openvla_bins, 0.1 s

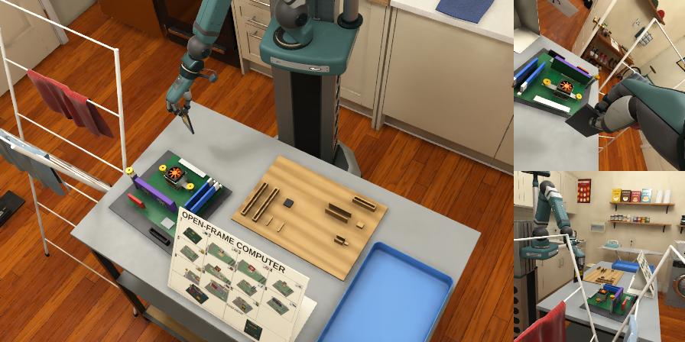R -244 -196 1789, 9 58 81, -84 48 -25, 2, tips 14 38 124, 20 54 126, 3 55 125. Base. Camera 1547, -9 -57 -82

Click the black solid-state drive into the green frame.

125 132 124 128 127 127 0 128 128 128 128 128 128 128 128 128 128 128 128
